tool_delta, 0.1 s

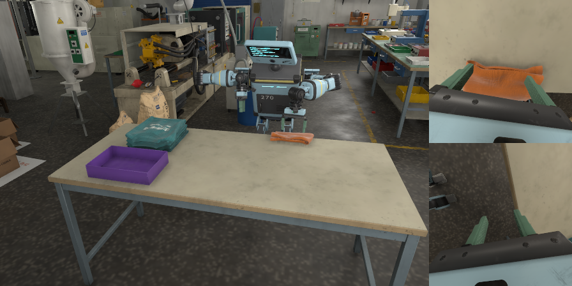R 163 670 1919, -1 96 -28, -31 -27 -91, 56. L 437 696 1636, -3 100 -9, -90 1 45, 110. Base. Camera 788, -1 43 90, 100 3 0

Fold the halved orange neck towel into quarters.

R520502503496501499500 L489492489503505514499 B500500500
